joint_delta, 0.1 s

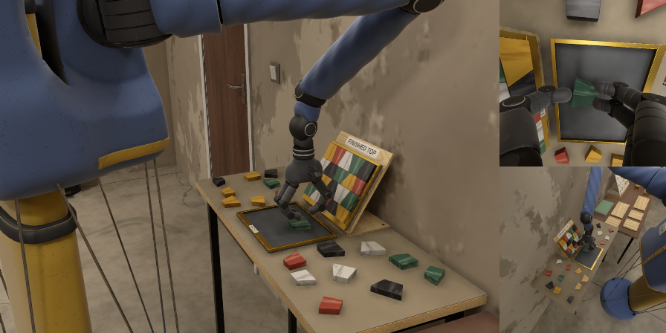R joints 98 38 -137 124 -51 -17 7, 542 -234 52, 1 0 -100, -94 34 -1, 34, tips 0 -29 159, 15 28 160, -15 28 160. Torso joints 842. Base. Camera -412 -1162 669, 60 73 -33, 76 -64 -4

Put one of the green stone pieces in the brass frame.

R488506519500487496515512t500493500i500507500m500507500 T502 B500500500
